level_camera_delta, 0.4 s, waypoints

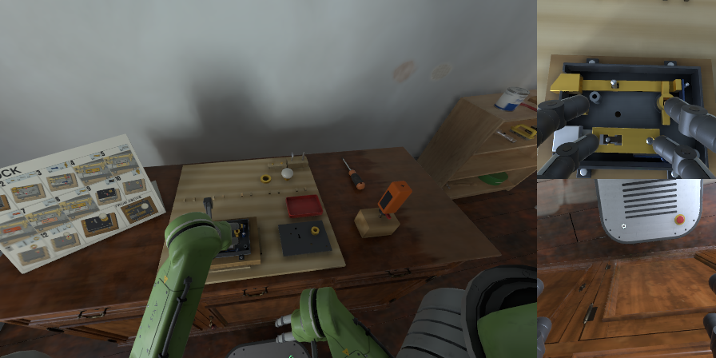R 102 715 84, 0 100 0, -100 0 -3, 126, tips 18 -74 147, 18 74 147, -18 74 147, -18 -74 147. L -140 540 285, -6 87 50, 99 0 12, 59, tips 18 37 147, 18 -38 146, -18 -31 149, -18 31 148. Base. Camera 1600, 0 73 68, 100 0 0

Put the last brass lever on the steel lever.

R500500500500499499500 L502504500500500500499t500500500i500500500m500510498r500491498 B500500500
